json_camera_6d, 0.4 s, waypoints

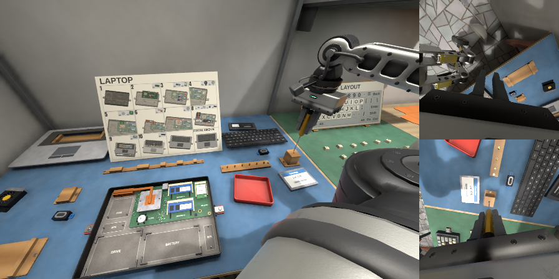R 293 -36 473, 1 79 61, -53 -52 68, 16. L -381 223 86, 0 77 63, -75 -42 51, 16. Base. Head -39 39. Camera 424, 0 -78 -63
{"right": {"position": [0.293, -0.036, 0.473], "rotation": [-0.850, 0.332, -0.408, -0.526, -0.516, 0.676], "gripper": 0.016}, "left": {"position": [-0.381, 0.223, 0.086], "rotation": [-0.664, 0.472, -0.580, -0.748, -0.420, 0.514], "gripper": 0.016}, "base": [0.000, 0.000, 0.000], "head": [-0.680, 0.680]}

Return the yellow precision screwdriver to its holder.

{"right": {"position": [0.215, -0.038, 0.441], "rotation": [-0.589, 0.500, -0.634, -0.808, -0.354, 0.471], "gripper": 0.000}, "left": {"position": [-0.381, 0.223, 0.086], "rotation": [-0.664, 0.473, -0.580, -0.748, -0.420, 0.514], "gripper": 0.016}, "base": [0.000, 0.000, 0.000], "head": [-0.677, 0.680]}
